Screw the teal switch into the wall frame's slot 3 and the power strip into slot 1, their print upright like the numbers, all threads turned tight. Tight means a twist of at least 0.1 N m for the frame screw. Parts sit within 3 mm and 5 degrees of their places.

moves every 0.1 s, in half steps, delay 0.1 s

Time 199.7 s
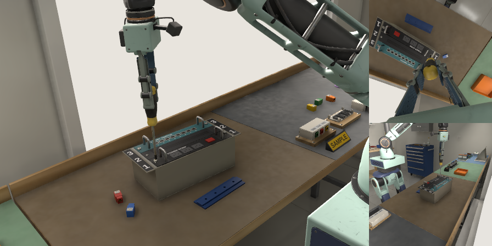C526 R477589465500600500504500400031e517511386

R498498506500384500500
R496500505500386500500e520480520
R497498503499384502500
R496498502500384503500e520482520
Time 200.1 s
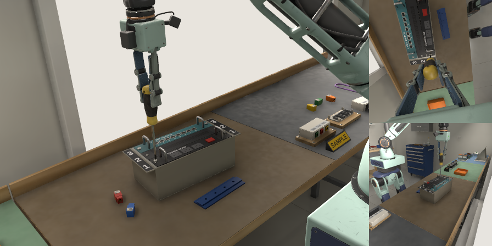C526 R477589466501600500586499448031e521506391

R495498503500392503500
R497500500500432500500
R499500502500476500500
hold
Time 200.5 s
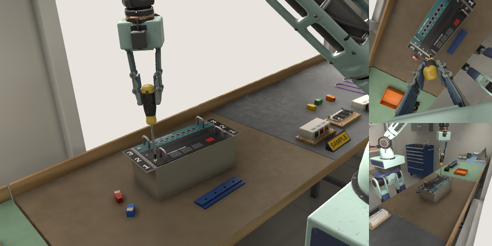C526 R476589466500600500600500498031e524504394

hold
R503508500
R503514500500508500500
R503510500500548500500e485512487
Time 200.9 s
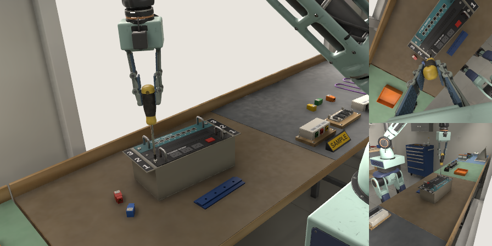C526 R476590466500600500600500496031e524504394

R504508498501592498500e477518478
R503508497501614496500e477520475
R504508495501618496500e476522476
R504508495500618497500e476524476
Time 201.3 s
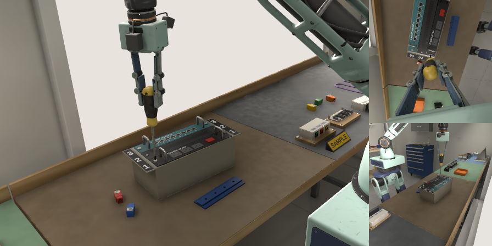C526 R477590466499600500577500436031e520508390

R502508494500618497500e474526475
R500508494500618497500e473530476
R498508493500618497500e474532478
R498508493500618497500e474532481
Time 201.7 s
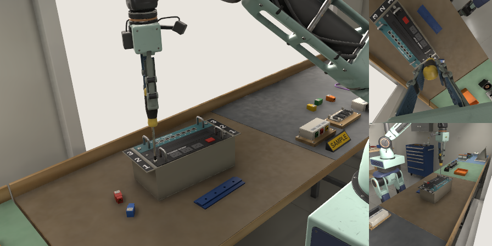C526 R478590465499600500500500400031e515513385

R497508495500618497500e475532483
R497508495500620497500e475534486
R495508496500618497500e476536488
R495508496500618497500e477536490
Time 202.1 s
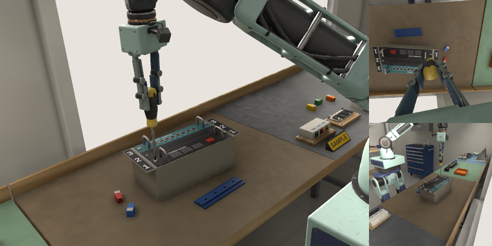C526 R477590464499600500416499446031e510519382

R494510498500618497500e477536493
R493510499500618497500e478536495
R494510500500618497500e480536499
R495510503500618497500e482536500
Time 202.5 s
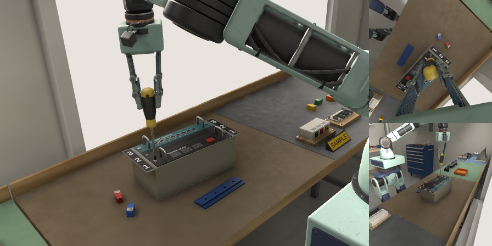C526 R476590464500600500402500519031e506526381

R496510505498618499500e483534501
R496510505500618497500e485532503
R497510503500618497500e486532501
R499510504501618498500e486532501
